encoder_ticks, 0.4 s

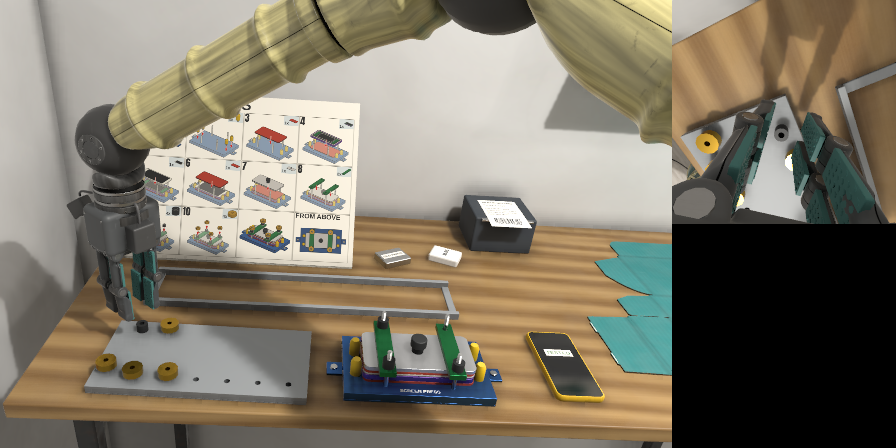R joints 114 -8 35 65 -33 -58 21, 870 147 63, -1 0 -100, 36 -93 -1, 29. Torso joints 645. Base. Camera 172 249 533, 76 -47 -46, -49 -87 7
3348,1953,2444,2785,1670,1387,2288,29,645,0,0,2048

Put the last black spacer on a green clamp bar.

3346,1952,2442,2785,1670,1390,2290,29,645,0,0,2048
